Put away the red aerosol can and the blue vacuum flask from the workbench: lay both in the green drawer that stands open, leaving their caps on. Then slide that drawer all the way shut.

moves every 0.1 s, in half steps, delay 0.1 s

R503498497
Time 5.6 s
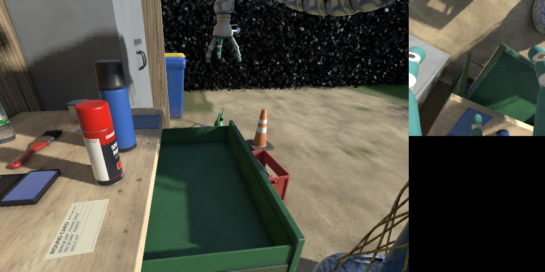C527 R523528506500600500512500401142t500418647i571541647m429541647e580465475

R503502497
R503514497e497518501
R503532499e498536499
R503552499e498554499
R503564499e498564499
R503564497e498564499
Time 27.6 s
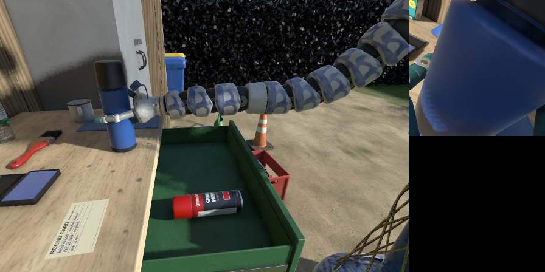C527 R429554398401511496496500600110t500436647i554531647m446531647e566544403

Rt500515500i491495500m510494500
Ri490494500m510494500
Ri490494500m510494500
Rt500490500i490494500m510494500
Ri490494500m510494500
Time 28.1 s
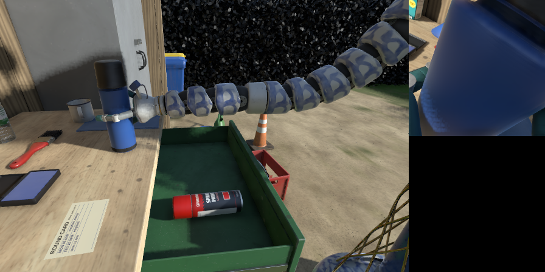C527 R429554398401511496496500600080t500450647i541524647m460523647e566544403

Rt500507499i494497498m506496498
Rt500526496i481489493m519489493
Rt500538491i469482484m531482484
R503494497t500534490i470482483m531480483
R512478498t500531491i484487492m519482490
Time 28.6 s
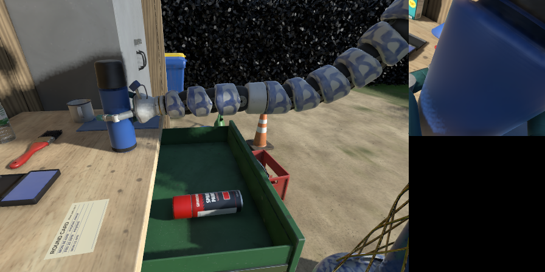C527 R429554398401511496496500600048t500455645i519514641m479517642e566544403

R520458498t500528492i497490500m505485497
R524444499i500489501m502485499
R523438501i500487500m501484499
R519452501500500500500i498485497m502484497
hold
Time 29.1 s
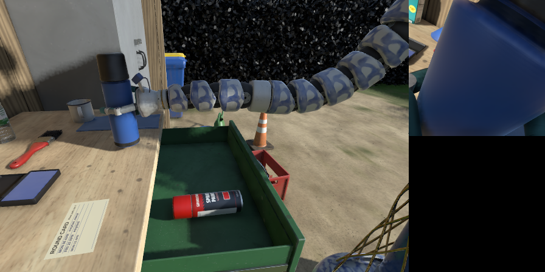C527 R432548398401510496496500600034t500459643i511512639m488513639e569544403

R504480500t500525494i490489493m511488492
hold
hold
Rt500528493i494488496m508488496
hold
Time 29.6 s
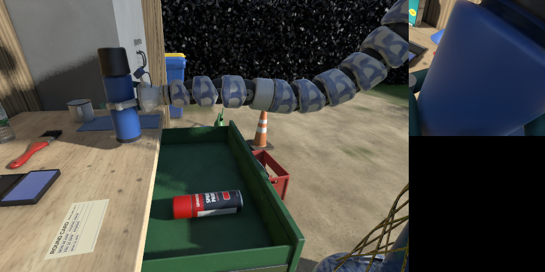C527 R433546398401510496496500600034t500456645i508513637m491513637e570544402

hold
R514498503502496494500
R525498508508490490500t500526493m508487494
R542500513515484485500
R557500515522476479500
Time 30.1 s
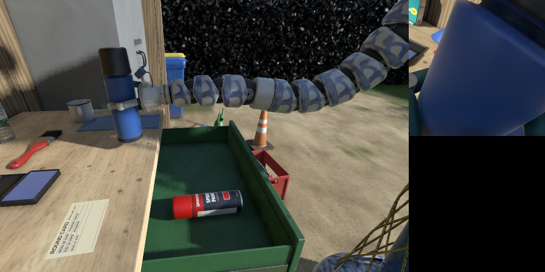C527 R434546399401511494494498600033t500458645i508513637m491513638e571545405

R567502517527472477500
R574502515530468474500e534462611
R576504514530466474500e530458605
R576504514531466472500e525454597
R577504517531466472500e521454586
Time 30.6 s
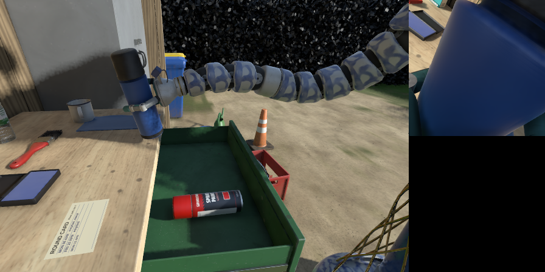C527 R446548403405527481476483596033t500457645i508513637m491513638e578541423

R579508519531466472500i495487496m507488495
R578508521532466470500
R579506519530466469500
R576508520530466469500
R576510520530466469500
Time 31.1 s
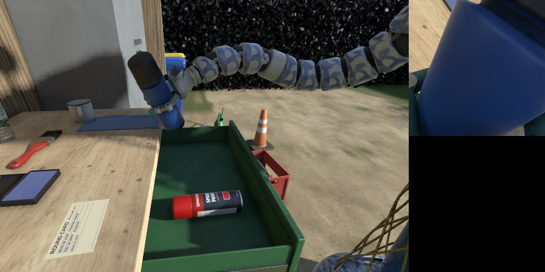C527 R461550405417547470453470583033t500457645i508513637m491513638e583533438

R576510520531466472500
R575514522531466472500
R573520522532466470500
R570526520532466470500
R567530521532468470500i495486496
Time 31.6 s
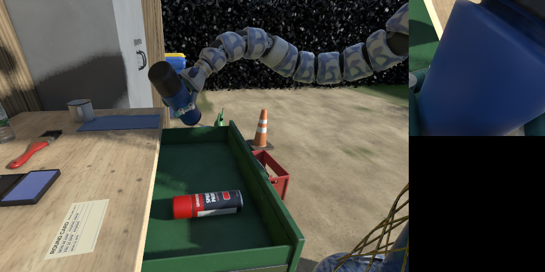C527 R475554409434567465431465563033t500457645i509513637m491513638e584526446

R566534519532468470500
R563542520532468470500e478470506
R560546516532468470500e475472498
R557556515532468470500e474480489
R553566513532468470500e473486482
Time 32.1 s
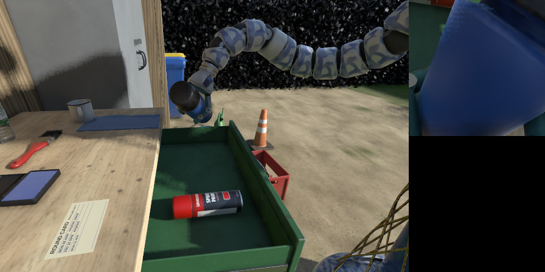C527 R488562412455584469414468539033t500457645i509512637m492513638e582521449

R549580512532468470500e469496470
R545592512534468471500e469504459
R537606509533468472500e466514447
R531616504532470474500e465522434
R524624504530472475500i495486496m505487495e461526426
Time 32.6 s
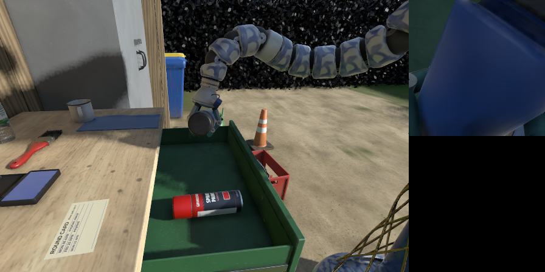C527 R497580415477595480403479514033t500457645i509512637m492513638e578521443

R519620501526476478500
R514608502523480481500
R511590500519484486500
R507580499515488489500
R507574499515490491500
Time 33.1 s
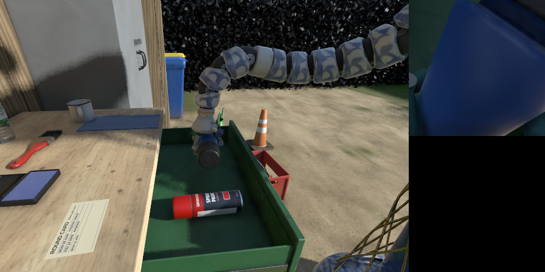C527 R500604416492599492400492495033t500457645i509512638m492513637e572527430

R507564499512492492500
R507552499509492493500
R506532500
R504514500
hold
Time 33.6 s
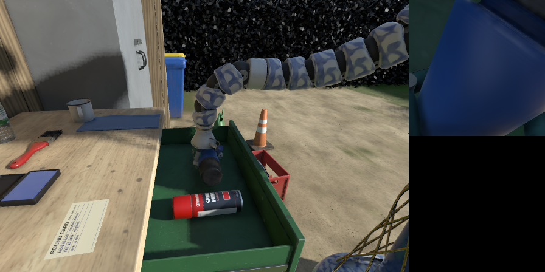C527 R501617416497600498401497489033t500457645i509512638m492513637e568531421

R504496500503500499500t500528492i495485495m504487496
hold
R503492499
R503496499t500515497i494493497m505494498
Rt500507499i499496499m501497499
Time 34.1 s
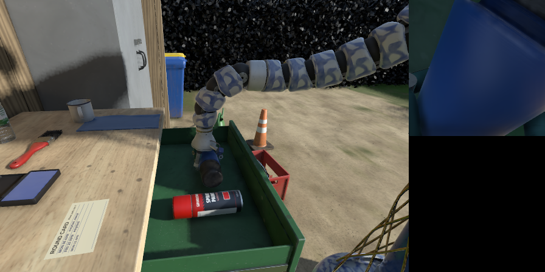C527 R502618416498600499401498488033t500457645i509512637m492513637e568532420

R501494498t500499500i501500500m499500500
Rt500499500i502500500m498500500
R501490498i501500500
R501488498t500500499i503501501m497501501
Rt500497500i512505504m488504503
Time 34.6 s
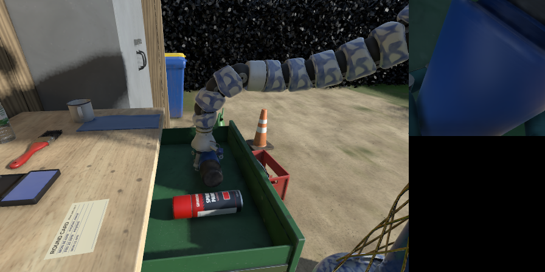C527 R501618416498600500401498488040t500451645i511514638m491515638e568532420

Rt500492501i527512507m472512506
R503490499t500495501i531510506m468510506
R503490499t500484501i540514502m459514502
R503494499t500471498i539516498m464514499
Rt500478499i520510500m480509500
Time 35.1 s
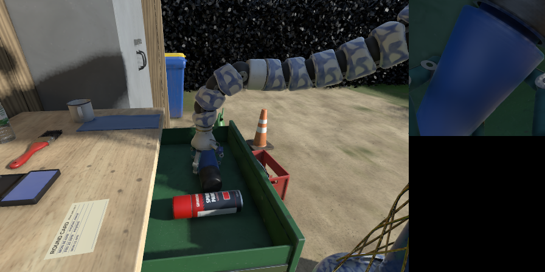C527 R501617416498600500401498488094t500440647i545527646m456528646e568531420

Rt500494500i504503501m495503501
Rt500507501
Rt500510501m502499501
hold
hold
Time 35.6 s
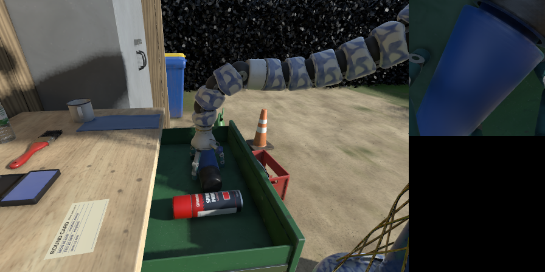C527 R501617416498600500401498488130t500426647i563536647m437536646e567531420

R504474502499500508500
R508448501498500516500t500503500i496498500m504498500
R514422503496500524500e565486579
R517408501497500529500t500503500i494497501m506496501
R519398495495500533500t500498500i499499500m501499500
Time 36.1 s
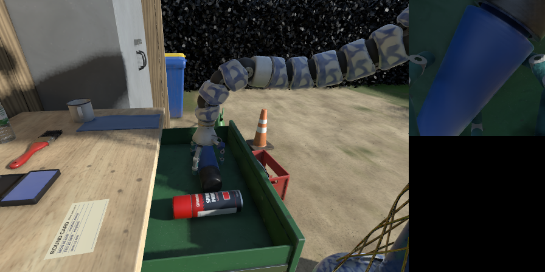C527 R502611417492600499401492489122t500431647i560535647m440535646e573531427

R526396489494500534500t500502500i498498500m502498500e585462589
R530392480491500537500t500503500i498498500m503498500
R546400463487500536500t500504500i497498500m504498500
R557408439483500536500t500504500i496498500m504498500
R572426415477500534500t500509500m504498500e601506537
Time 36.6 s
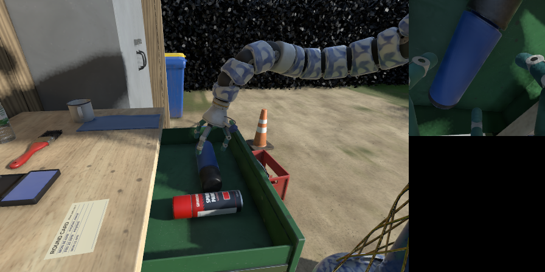C527 R505591416469595497406469490113t500434647i556532647m445532647e589524443

R582446400475502529500t500503500i496498500m504498500e602536510
R585460388474502526500t500508500i496498500m504498500e600550489
R588470381473504523500t500506500i496498500m504497500e596552477
R590476377472504521500t500508500i492495500m504497500
R589480374472502521500t500506500i496498500m504497500
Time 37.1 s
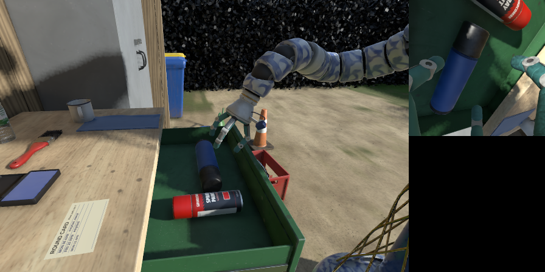C527 R519580397451586485414450497098t500444647i550529647m450529647e608529445

R592486371473502519500t500506500i492495500m504498500
R593492374473502517500t500505500i496498500m505498500
R594496372475502518500i496498500m509495500e591548451
R592502376475502518500t500504500i496497500m504498500e587548452
R589506379478502517500t500505500i496497500m505497500e581546451
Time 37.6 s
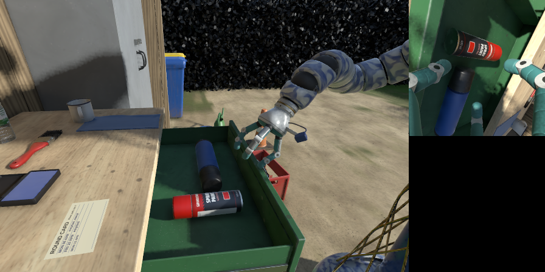C527 R536577372440575473421439508081t500453647i542525647m458525647e625538436

R582510391481502514500t500505500i496497500m504497500
R573510400482500512500t500505500i495498500
R566512413485500511500t500505500i495498500m504497500
R561514421487500510500t500506500i495498500m505498500
R558516429490500509500i495497500m505498500
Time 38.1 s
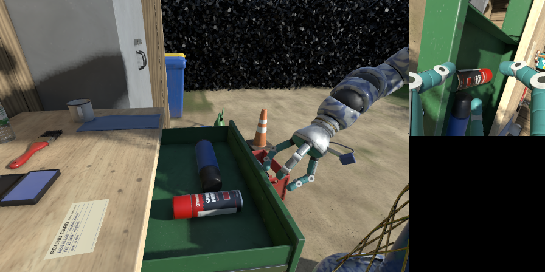C527 R551579351432565465427434518066t500460647i536521647m464520647e639547426

R554516431492500510500t500506500i495497500m505498500e533530472
R551528439495498511500i495497500m504497500e531532478
R550546451502494512500t500505499i494496499m506496499e543538479
R550564462508492512500t500501500i498498500m503498500e556544475
R544588488520490515500e548542494
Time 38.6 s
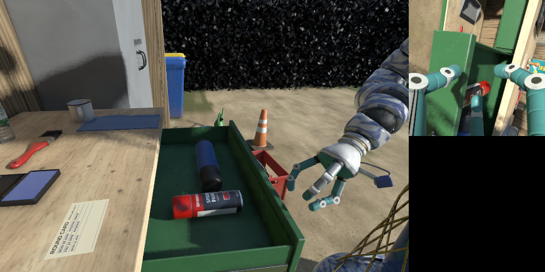C527 R561583338428558462432429521050t500468647i529517647m471517647e646554420

R535608514531486515500t500499500
R524620536539482516500
R514624551542482513500
R509604547537484511500
R506582539529488508500
